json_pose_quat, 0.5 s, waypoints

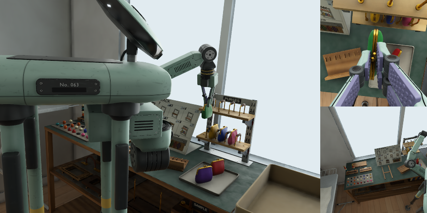R 618 304 1118, 23 18 -96, 62 -79 0, 8. Base. Camera -20 -711 1354, 35 91 -23, 94 -35 6
{"arm": {"position": [0.618, 0.304, 1.118], "rotation": [0.048, -0.935, -0.322, -0.139], "gripper": 0.008}, "base": [0.000, 0.000, 0.000]}

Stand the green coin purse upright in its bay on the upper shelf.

{"arm": {"position": [0.692, 0.359, 1.200], "rotation": [0.069, -0.940, -0.306, -0.135], "gripper": 0.007}}
